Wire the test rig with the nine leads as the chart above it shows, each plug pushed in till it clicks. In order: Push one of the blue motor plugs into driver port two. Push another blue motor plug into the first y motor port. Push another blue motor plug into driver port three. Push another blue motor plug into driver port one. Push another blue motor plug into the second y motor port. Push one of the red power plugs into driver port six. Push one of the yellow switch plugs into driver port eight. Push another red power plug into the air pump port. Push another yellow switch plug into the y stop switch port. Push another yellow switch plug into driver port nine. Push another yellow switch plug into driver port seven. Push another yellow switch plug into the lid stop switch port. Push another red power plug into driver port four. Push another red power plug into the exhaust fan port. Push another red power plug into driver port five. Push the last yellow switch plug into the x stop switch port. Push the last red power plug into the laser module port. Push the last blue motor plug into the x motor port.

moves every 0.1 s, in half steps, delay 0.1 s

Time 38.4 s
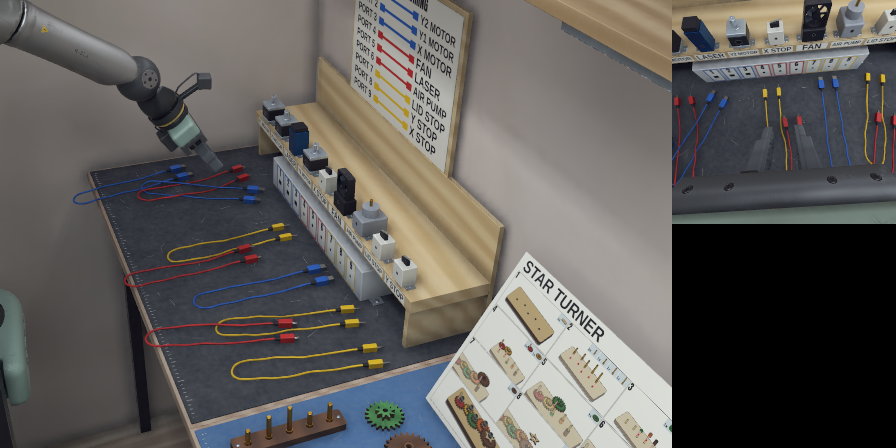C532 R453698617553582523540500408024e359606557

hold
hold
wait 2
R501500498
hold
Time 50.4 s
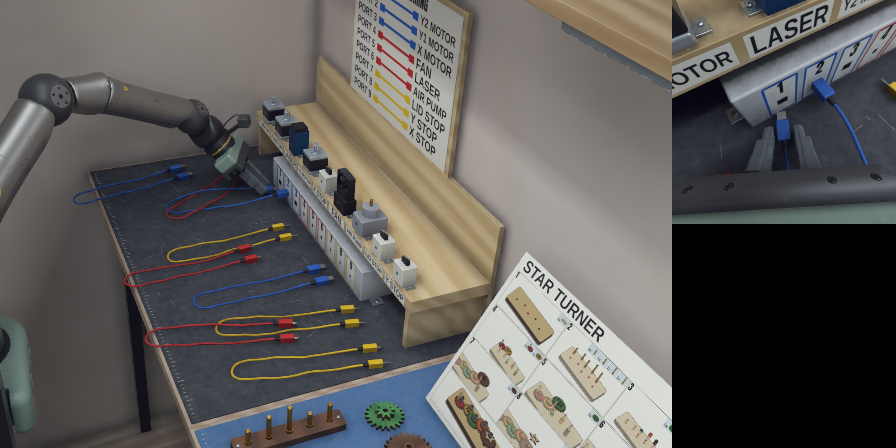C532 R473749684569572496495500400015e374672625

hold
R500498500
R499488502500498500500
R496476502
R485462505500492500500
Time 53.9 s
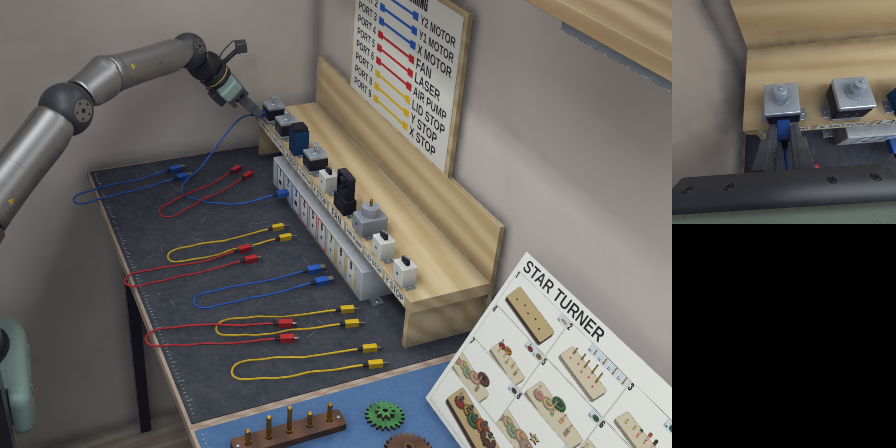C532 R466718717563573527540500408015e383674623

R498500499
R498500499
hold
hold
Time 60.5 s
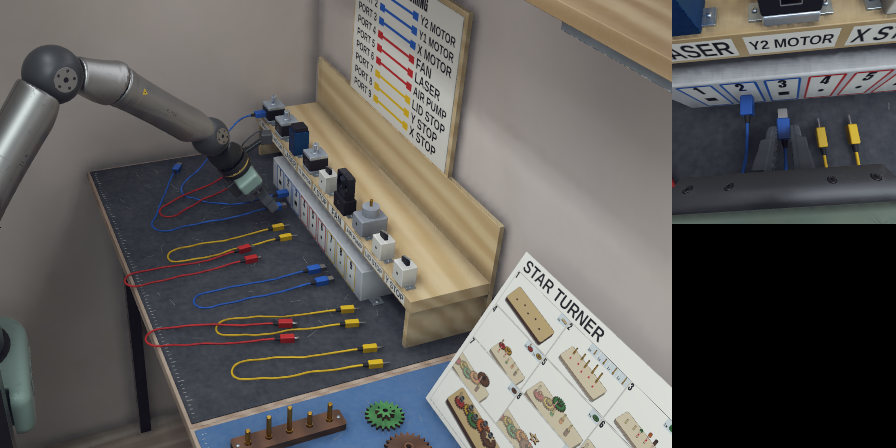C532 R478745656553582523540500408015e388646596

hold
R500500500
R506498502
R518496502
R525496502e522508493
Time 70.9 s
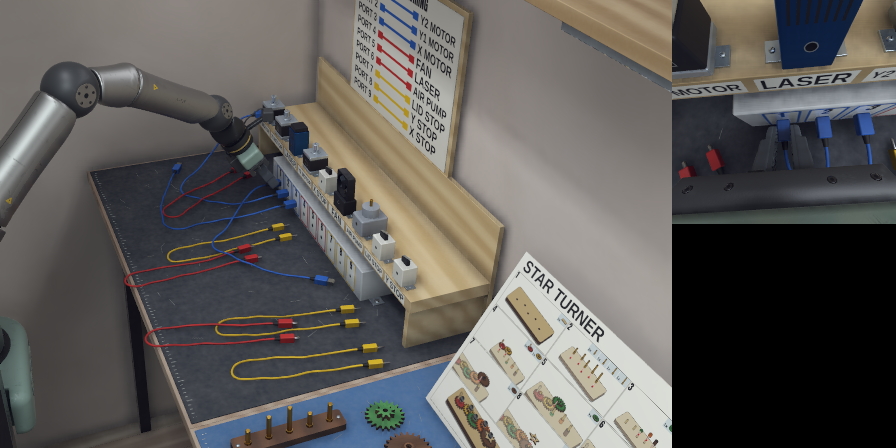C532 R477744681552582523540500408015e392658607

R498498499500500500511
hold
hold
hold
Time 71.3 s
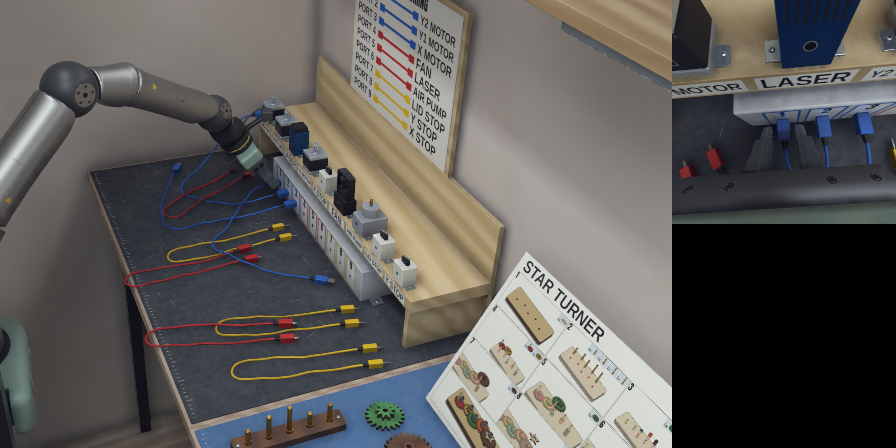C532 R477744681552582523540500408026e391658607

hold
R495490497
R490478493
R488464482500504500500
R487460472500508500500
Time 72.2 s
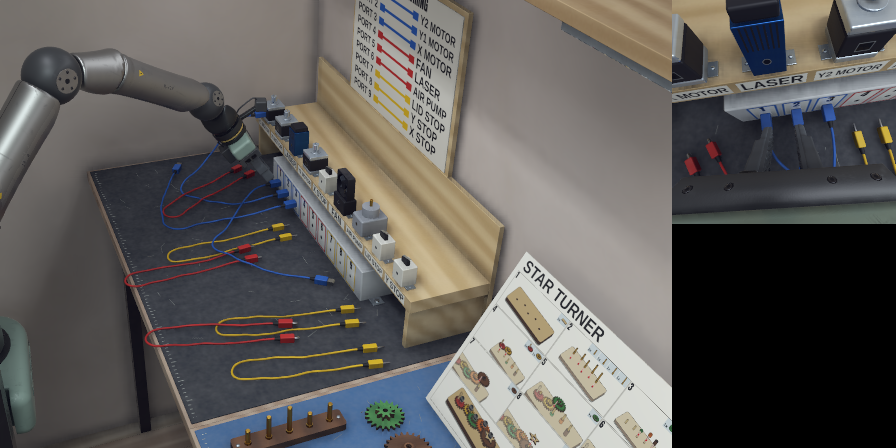C532 R475734671554582519532500405026e386649602

R528500413500520500500
R533504402500522500500e506482473
R537506400500522500500
R537508400500522500500
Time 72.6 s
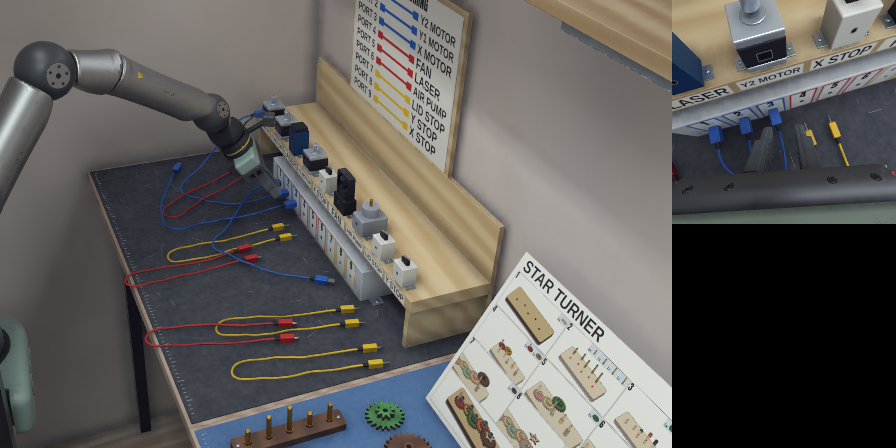C532 R482734652557582510517501402026e386645596

R536508402497522501500
R539510401497522501500
R540512402500522500500
R540514402500522500500
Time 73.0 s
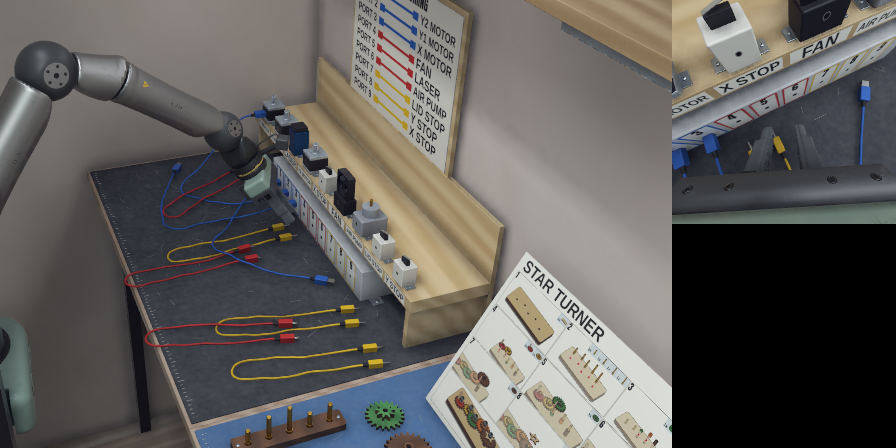C532 R491736627557582499499500400026e388643591

R542516403500522500500
R543518409500522500500
R542518415500520500500
R537516426500516500500e532510485
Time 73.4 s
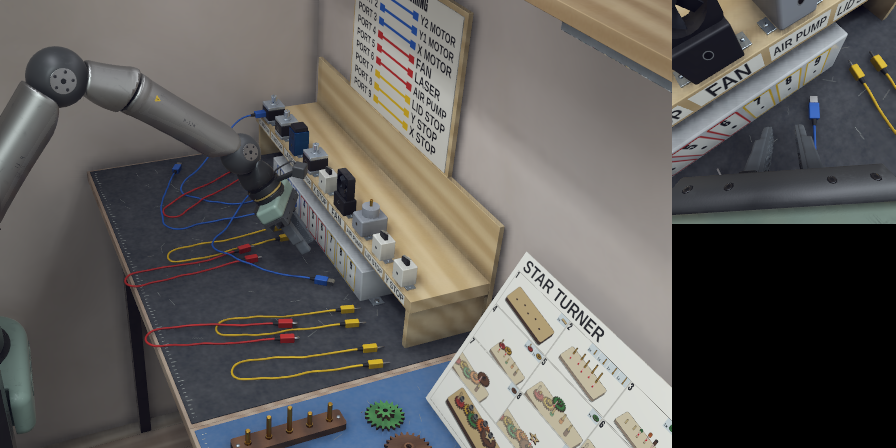C532 R499740609556582491484500401026e393644589

R526512445500512500500e523506487
R515508467500508500500e513506494
R506504487e504504501
Re502502501
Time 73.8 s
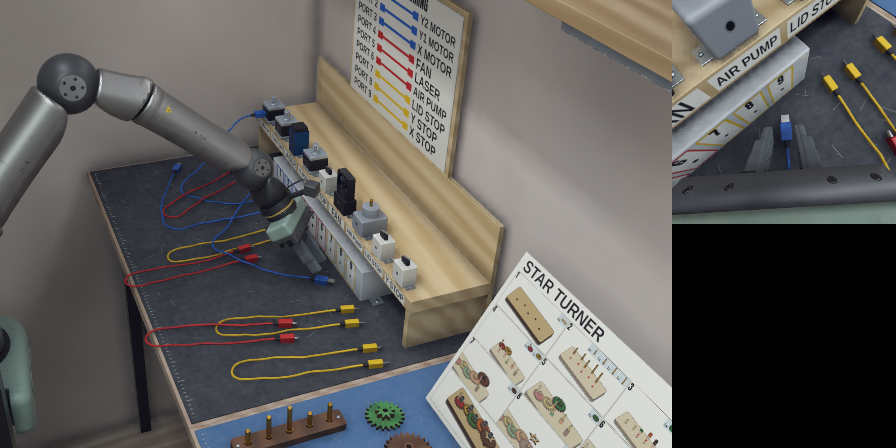C532 R504742598555582487476500403026e398646586

hold
hold
R500514500
R498528499498498499500
R500534500
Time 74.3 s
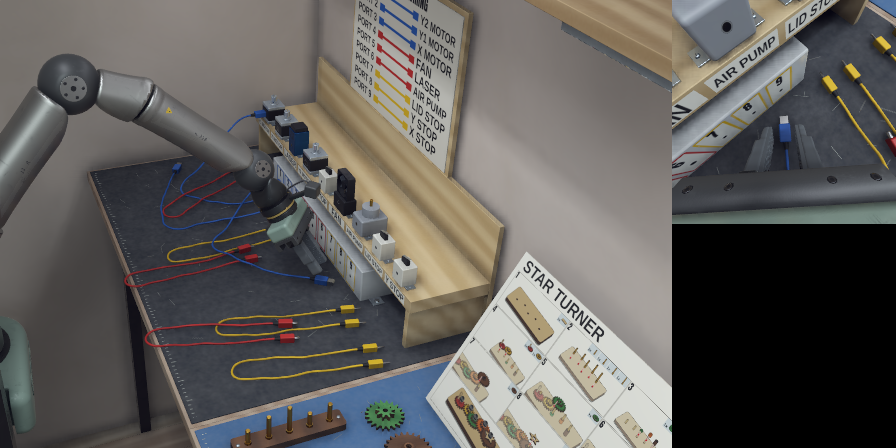C532 R505743598555582487476500403026e398646587

R499532502
R499520502
hold
hold
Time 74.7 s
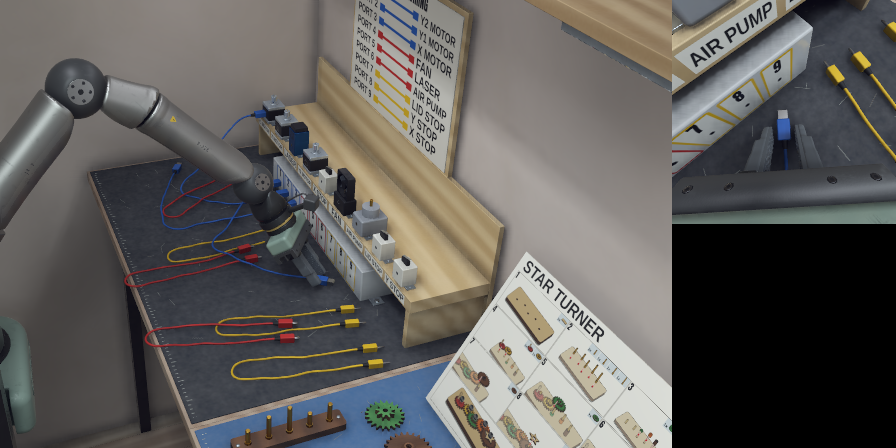C532 R504749598556582486477500403026e399649589

hold
R500500500500500500474
hold
hold
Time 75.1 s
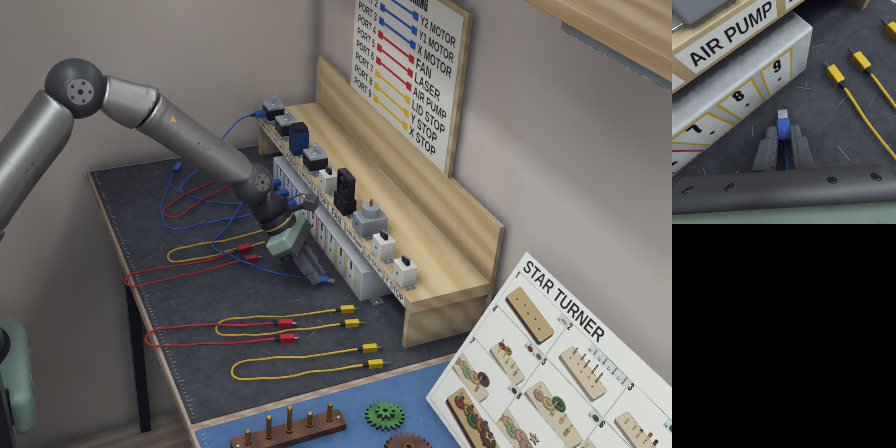C532 R504749598556582486477500403015e400649589

hold
R500494500
R499484502500498500500
R495470508500496500500
R487460520500490500500
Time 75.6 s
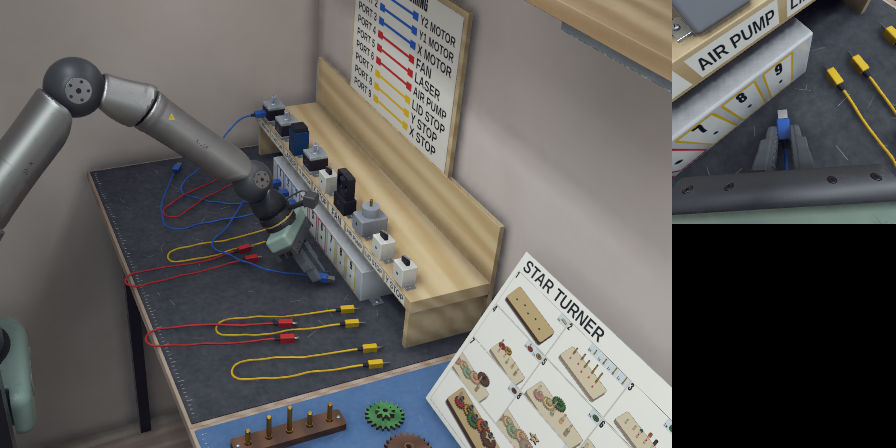C532 R504747598556582487478500402015e399648589

R477452535500484500500
R469446547500480500500
R466446552500478500500
R468452556500480500500
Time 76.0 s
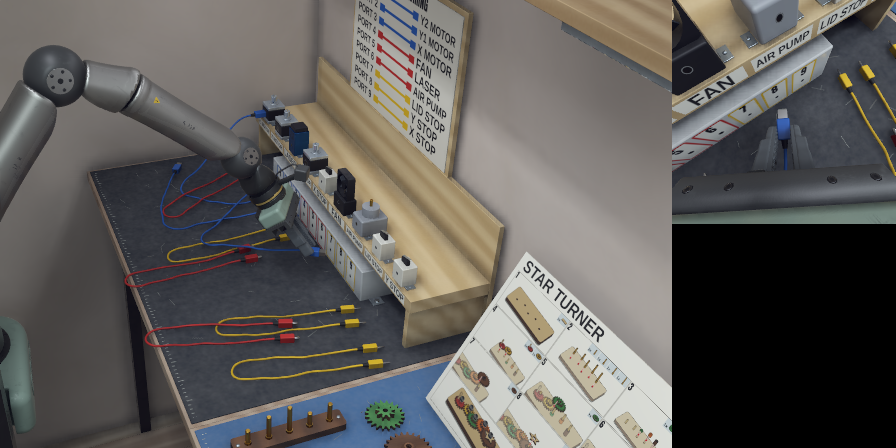C532 R498735608558582495493500400015e391640584

R473460559500480500500
R474468565499478502500e488486485
R473472573500478500500e493492488
R474474586500476500500e496498499
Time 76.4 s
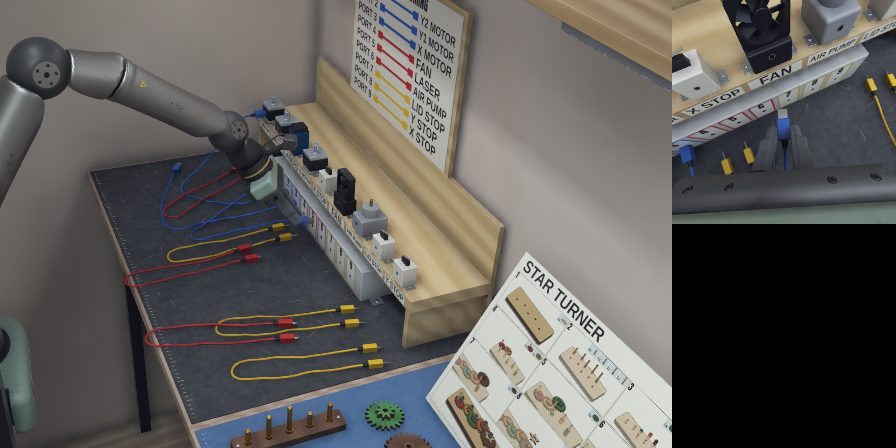C532 R492727620557582503507499400015e388637582

R472476597500472500500e497502508
R475476601502472501500
R475478596502474501500
R479482587500476500500
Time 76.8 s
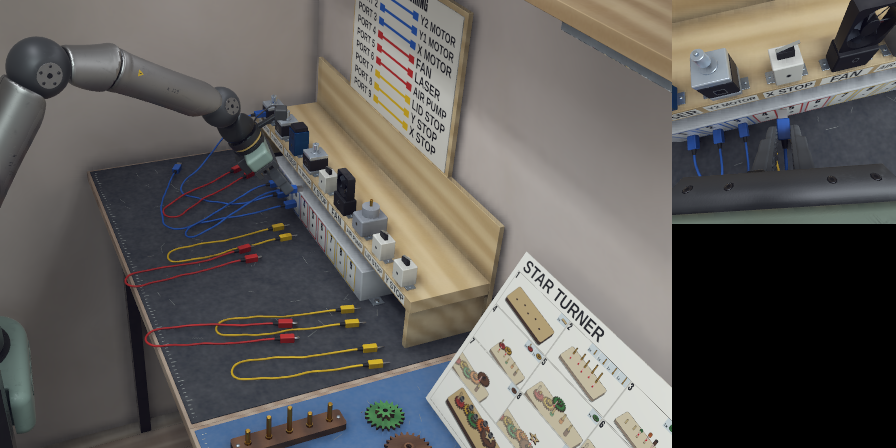C532 R487722642555582515527500404015e388638583

R484486568500480500500
R489490546500486500500
R495494523500492500500
R499498509
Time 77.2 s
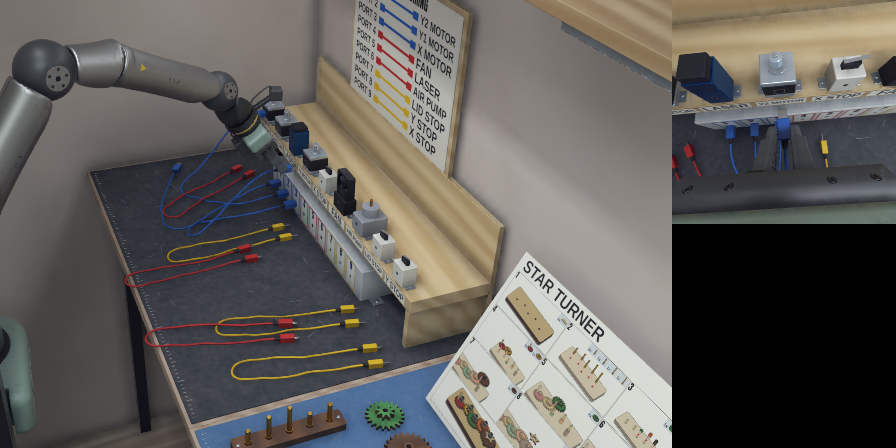C532 R483719655553582522539499408015e389640585

hold
hold
R512496500
R524494504501500498500
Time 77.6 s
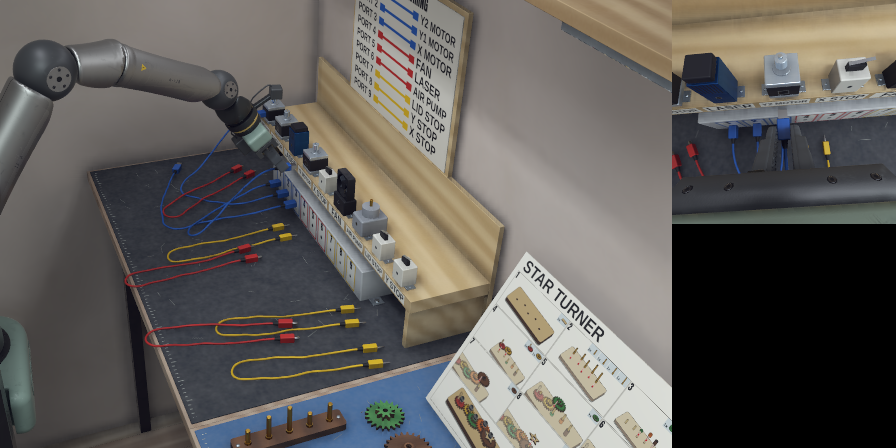C532 R484719656553582522540499408015e389640586

R526496508
R523498508
R524500511
R527498513
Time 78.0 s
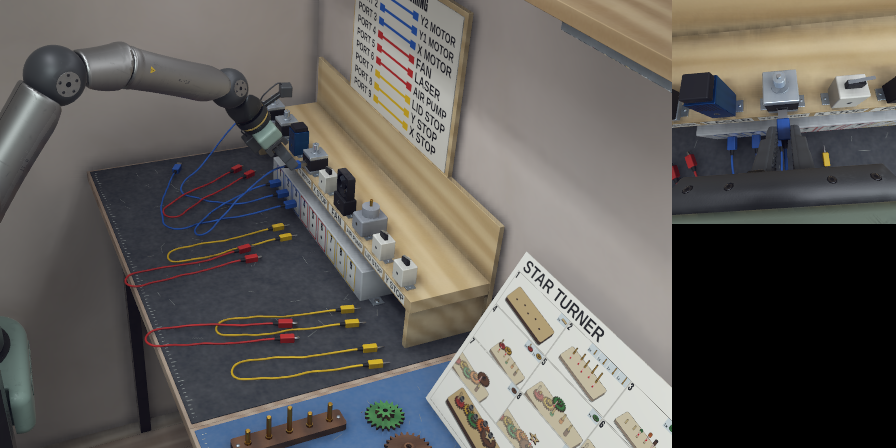C532 R489718657553582522540499408015e392643587

R528500511
R530500513
R528500511
R522500510
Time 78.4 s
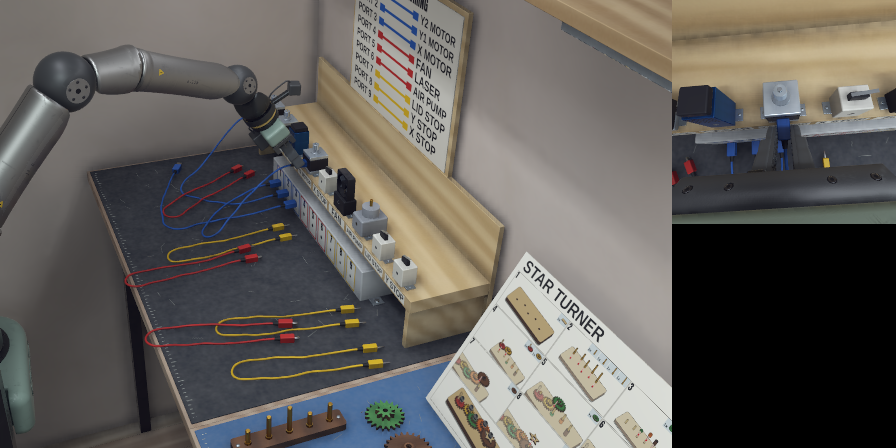C532 R492718658551583521540499408015e396646588

R514500507
R505500503
R502500501
R500500500
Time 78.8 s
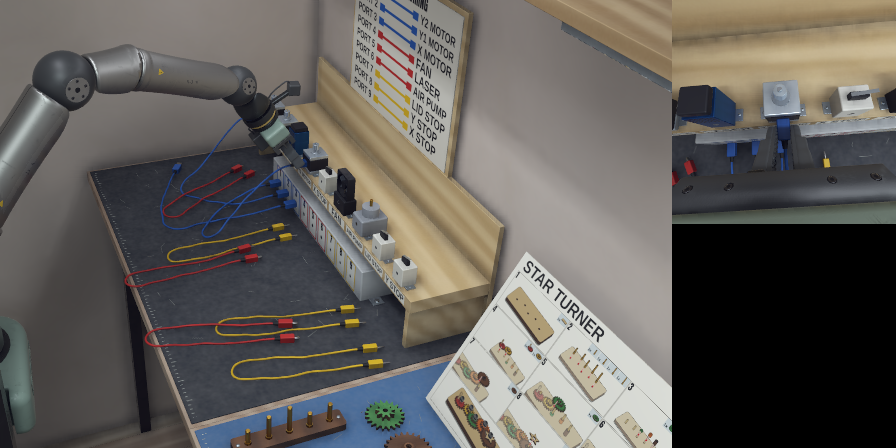C532 R492718658553582522540499408015e395645588

R498500499
hold
hold
R498498499500500500510
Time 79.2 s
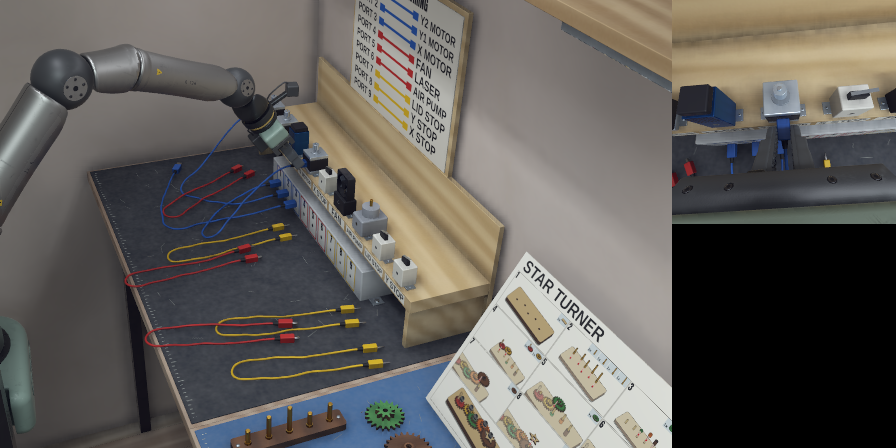C532 R492718658553582523540499408015e395645588

R498498499500500500508
hold
hold
R497496498
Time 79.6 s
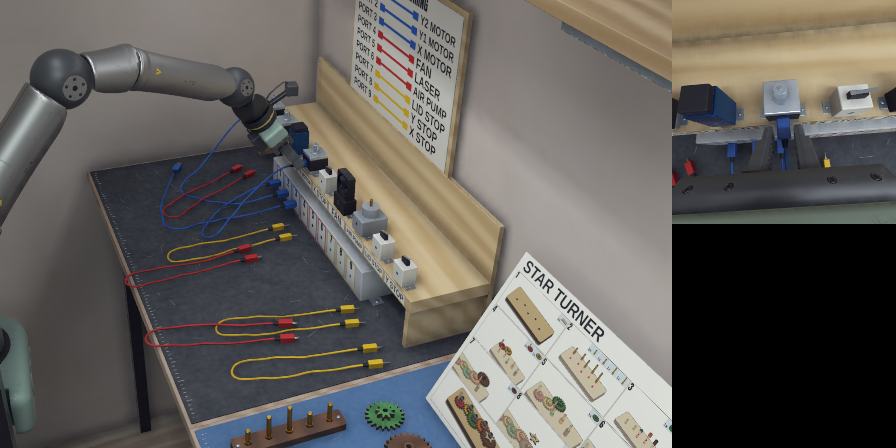C532 R491718658553582523540499408023e395644588

R492486495
R488480485502500501500
R486482470502502501500
R487488451502506501500
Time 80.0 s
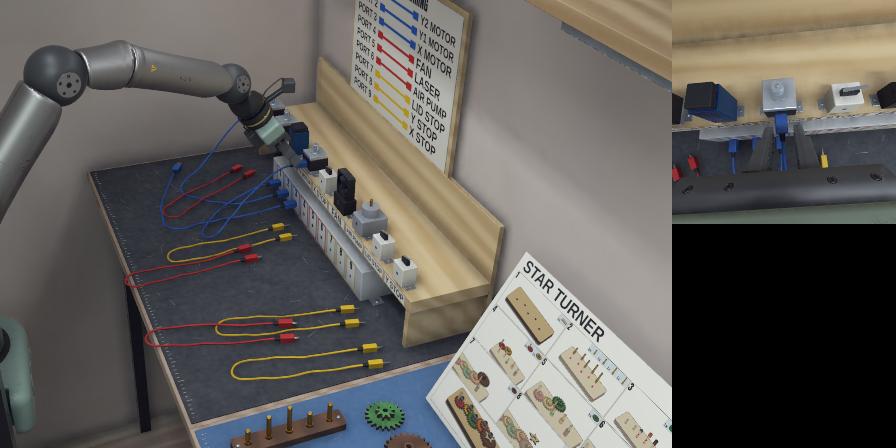C532 R489715656553582523540500408023e393642586

R486496431500508500500
R488506416499508502500
R490512410499508502500
R494520403500510500500
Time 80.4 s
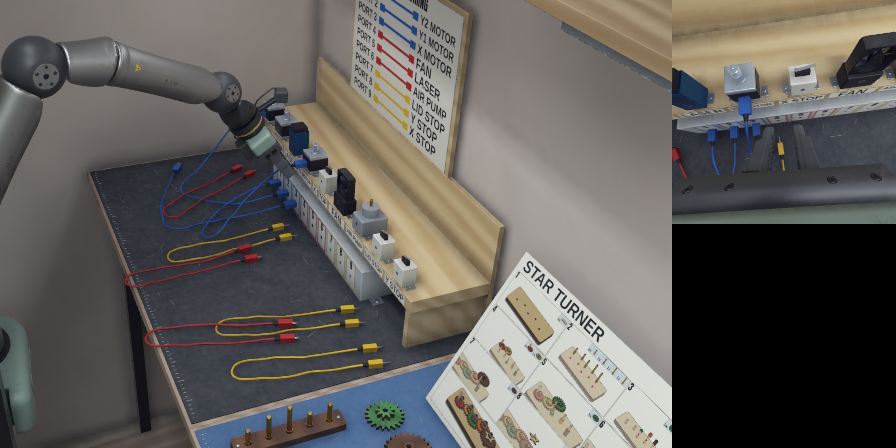C532 R486715637554582520534501406023e386634576

R497526400500510500500
R499534399500510500500
R503538397500512500500e497488465
R502540398499512502500
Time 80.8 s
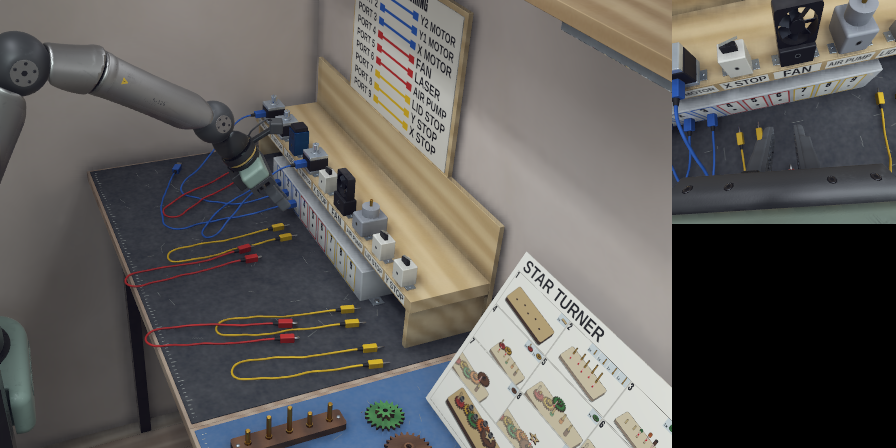C532 R486722615556581516526501403023e383630568

R504540400499510502500
R504540400500510500500
R503540397500512500500
R505540398500512500500
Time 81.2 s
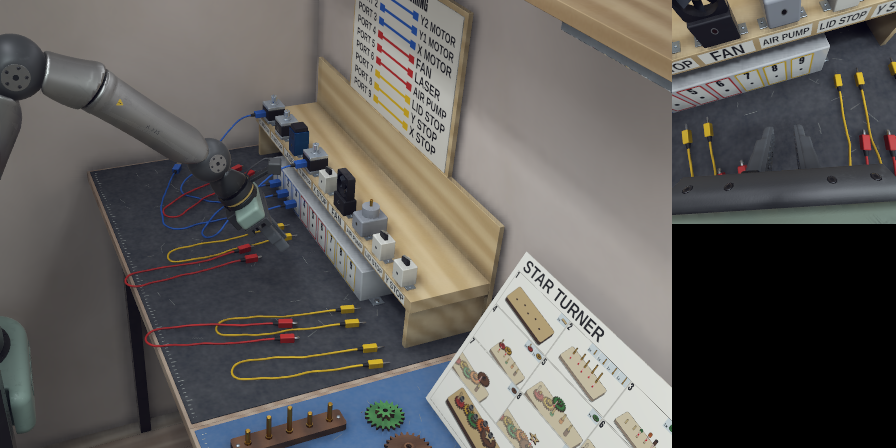C532 R487730595557582512519501402023e384630564

R504540400499510502500
R504538402499510502500
R503536411500510500500
R504530428500508500500
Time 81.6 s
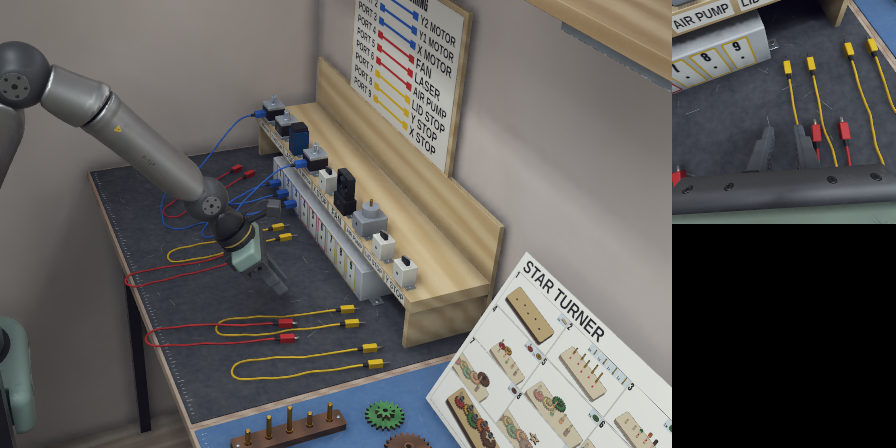C532 R488739573557582507511501401023e388630557

R503518452500506500500
R502510475
R501504491
hold
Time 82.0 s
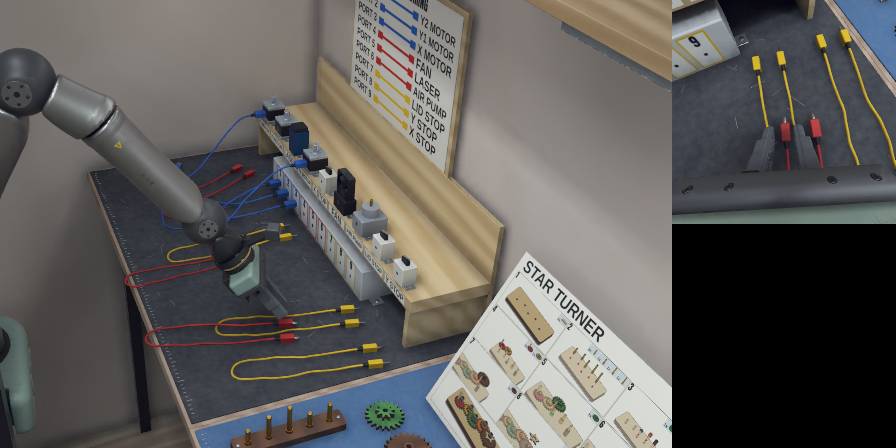C532 R488743564557582505507501400023e391631553

hold
hold
hold
R499500502
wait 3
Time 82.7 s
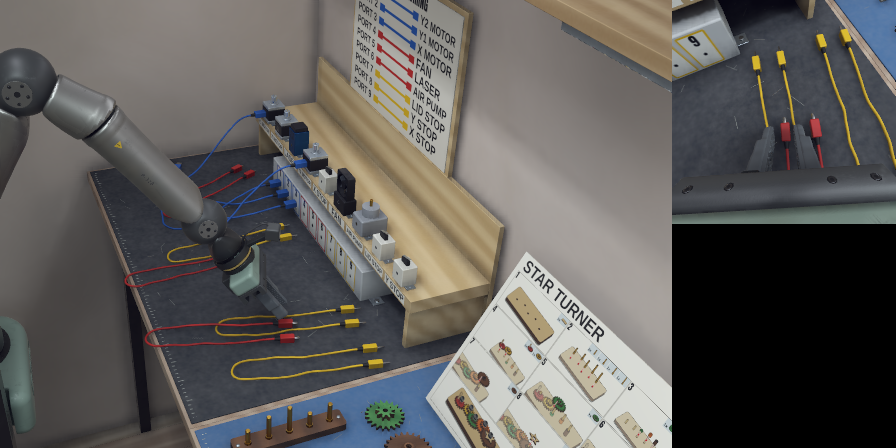C532 R488742564557582505507501400023e391631553

R498514499498498499500
R498526499497496501500
R500532500
R501530498
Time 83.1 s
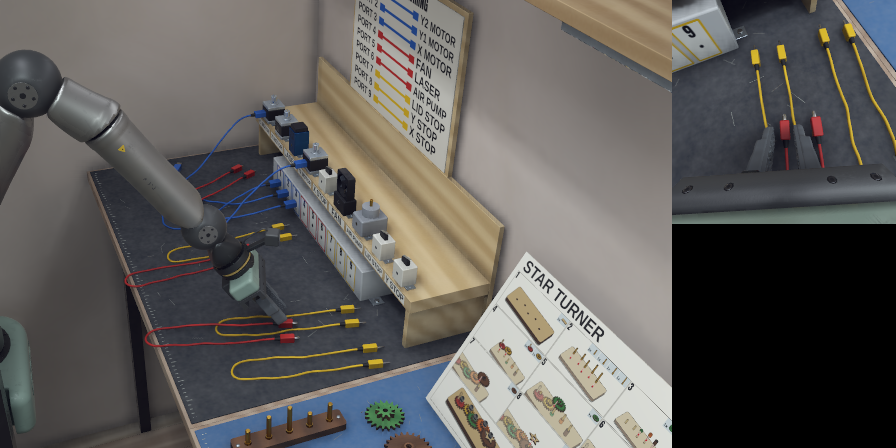C532 R488746564557582505509500400023e392632554

R500518500
hold
hold
R500502500
R500502500500500500477
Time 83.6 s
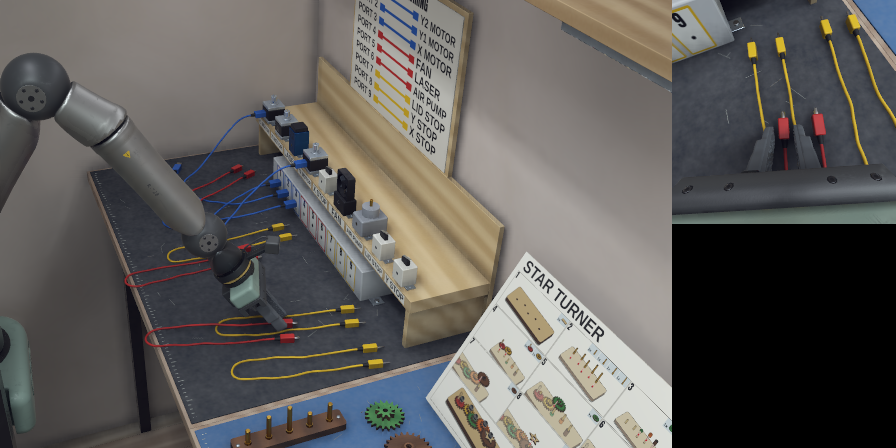C532 R488749564557582505509500400023e395633555

hold
hold
hold
R499498502
R499488504
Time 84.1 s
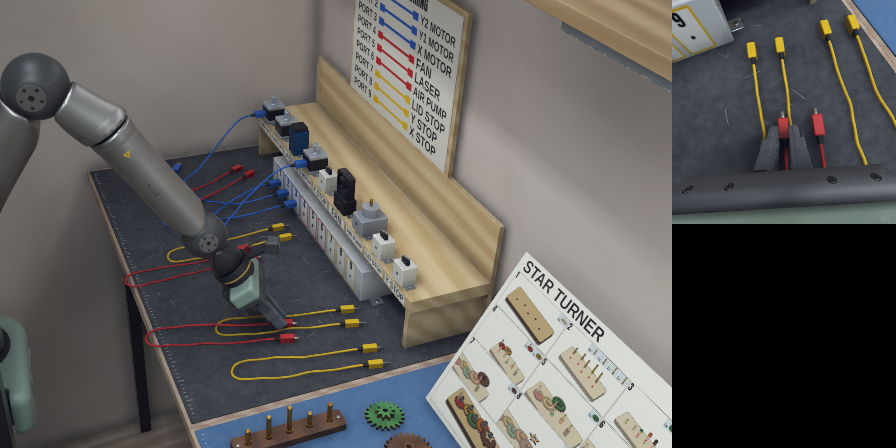C532 R488749564557582505509499400012e395633555

R502476508500498500500
R502468523500496500500
R503466543500492500500
R503470564500490500500
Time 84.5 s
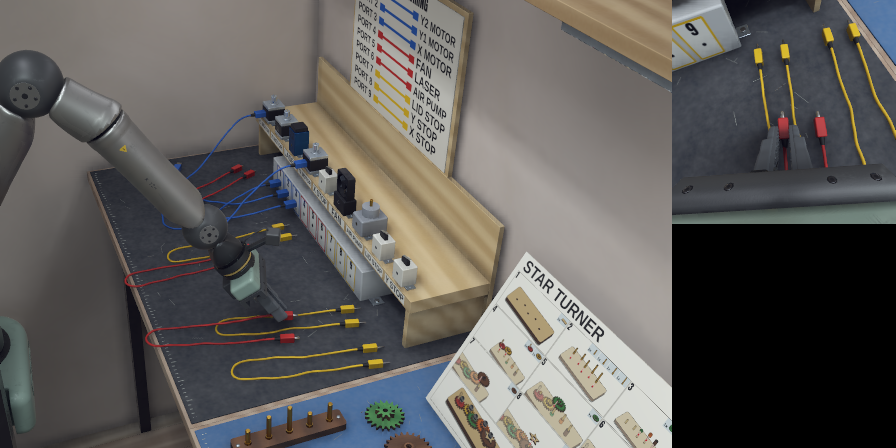C532 R488745566557582506510500401012e392632554

R503476579500488500500
R504482596500486500500
R501488604500484500500
R502496602501484498500
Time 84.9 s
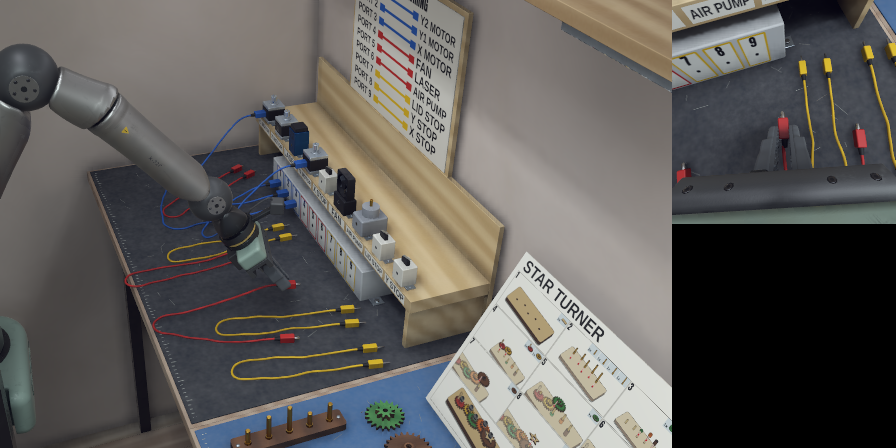C532 R489739583556582511519499402012e390631559

R503500593501486498500
R507504591500486500500
R508512589500486500500e526522526
R512518587502486501500e531526525
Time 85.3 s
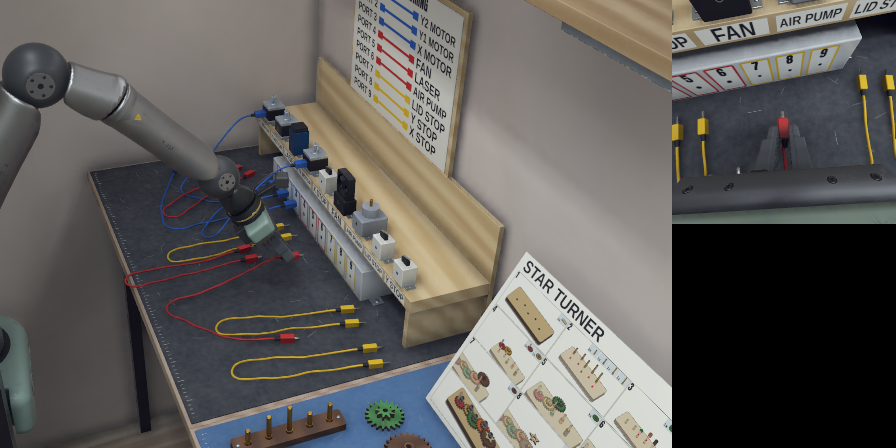C532 R490739605555582517530499405012e392634567

R513522578502488501500e531528530
R512520558500490500500e524524525
R509514534501494498500e516516515
R505506515e508508505
